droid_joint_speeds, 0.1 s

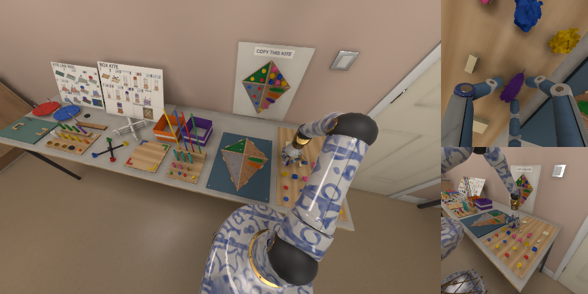R joints 17 50 9 92 -10 39 -94, 560 -96 768, 0 1 -100, -1 100 1, 45, tips 0 -31 146, 27 15 147, -26 16 147. Torso joints 504. Base. Camera 12 170 1520, 58 15 -80, 25 -97 0

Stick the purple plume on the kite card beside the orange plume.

[0.00, 0.00, 0.00, 0.00, 0.00, 0.00, 0.00, 0.75, 0.000, 0.000, 0.000, 0.000, 0.000, 0.000, 0.000, 0.000, 0.000, 0.000, 0.000, 0.000, 0.00]
